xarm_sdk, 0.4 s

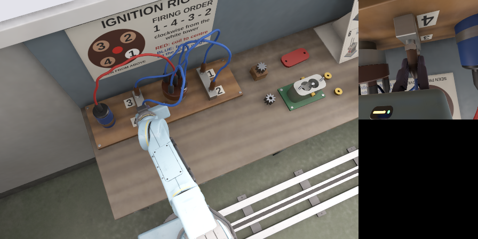R 549 19 94, 71 2 -70, -4 100 0, 18. Base. Camera 190 44 939, 31 -15 -94, -38 -92 2
arm.set_servo_cartesian([549.0, 18.7, 94.3, -179.7, 45.6, -177.8])
arm.set_gripper_position(211)
base.move(0.0, 0.0, 0.0)

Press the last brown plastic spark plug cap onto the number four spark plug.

arm.set_servo_cartesian([548.3, 18.6, 95.0, -179.5, 45.5, -177.6])
arm.set_gripper_position(388)
